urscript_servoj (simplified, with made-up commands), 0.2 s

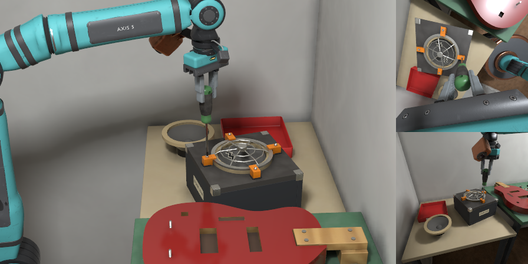R joints 25 -4 89 0 95 -121, 554 -233 1105, 0 0 -100, -100 -9 0, 31. Base. Camera -357 -1456 1814, 52 72 -47, 81 -59 -2
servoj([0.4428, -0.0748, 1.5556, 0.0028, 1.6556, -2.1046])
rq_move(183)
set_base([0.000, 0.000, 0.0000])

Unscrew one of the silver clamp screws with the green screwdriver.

servoj([0.4423, -0.0732, 1.5579, 0.0042, 1.6550, -2.7759])
rq_move(255)
set_base([0.000, 0.000, 0.0001])
